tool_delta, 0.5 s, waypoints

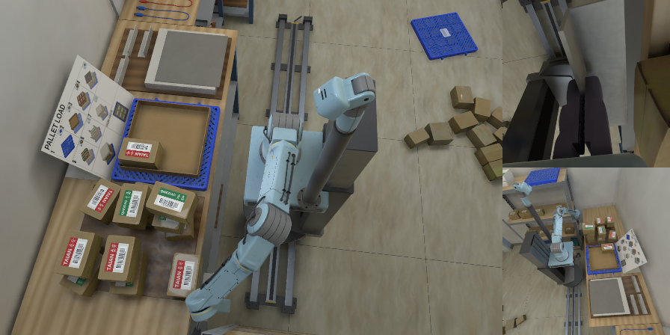R -140 1332 48, 0 100 3, -100 0 10, 2. Base. Camera 1391, 0 92 39, 100 0 0

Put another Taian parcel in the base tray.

R500518522500500500498 B500500500
